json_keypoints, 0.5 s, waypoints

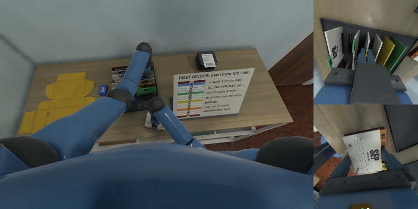R 352 2 36, -1 0 -100, 99 -16 -1, 94. L 633 63 89, 0 0 -100, -99 -15 0, 7. Base. Head 0 66. Camera 90 0 855, 41 0 -91, 0 -100 0
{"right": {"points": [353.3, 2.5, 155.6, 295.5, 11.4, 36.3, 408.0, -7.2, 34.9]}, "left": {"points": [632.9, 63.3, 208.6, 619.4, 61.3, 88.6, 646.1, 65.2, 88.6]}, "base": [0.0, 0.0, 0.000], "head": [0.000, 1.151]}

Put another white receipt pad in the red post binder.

{"right": {"points": [338.3, -15.3, 200.1, 284.5, 0.9, 79.7, 396.1, 23.0, 86.7]}, "left": {"points": [612.5, 62.8, 301.1, 613.8, 61.2, 180.7, 633.9, 63.6, 182.6]}}
